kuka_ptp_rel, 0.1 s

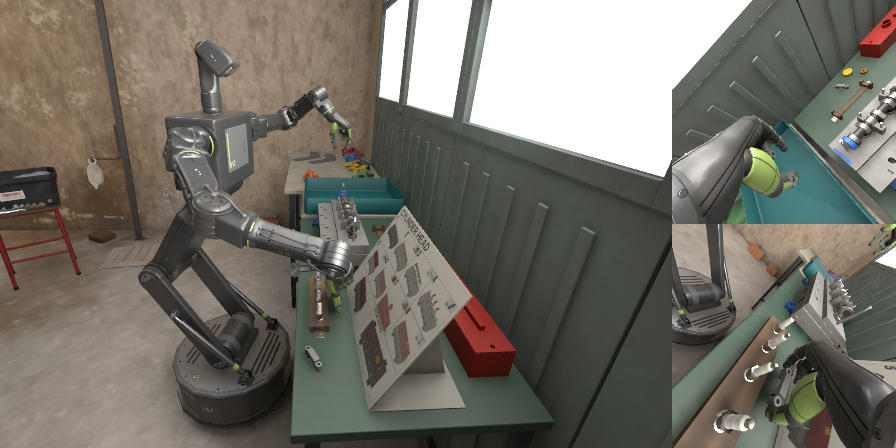R joints 64 49 -74 53 120 -80 -114, 517 -345 849, 15 8 -99, -25 97 4, 41, tips 15 8 124, 15 84 126, 6 44 69, -10 40 61, -21 40 55. L joints 86 80 -57 124 80 -87 42, 413 331 1137, 0 0 -100, -100 0 0, 19, tips 16 -23 124, 15 -70 125, 7 -44 74, -10 -40 66, -21 -39 59. Torso joints 445. Base. Camera 619 -1094 1403, -14 91 -40, 99 16 3

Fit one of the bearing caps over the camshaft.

R: PTP_REL {A1 1.27, A2 2.62, A3 -0.55, A4 5.86, A5 0.36, A6 3.11, A7 6.27}
R: GRIP(26.4)
R: SET_middle({middle_x 0.0, middle_y 0.0, middle_z -1.2})
R: SET_ring({ring_x 0.1, ring_y 0.0, ring_z -2.4})
L: PTP_REL {A1 -0.09, A2 0.09, A3 -0.04, A4 0.08, A5 -0.05, A6 0.13, A7 0.02}
L: GRIP(18.4)
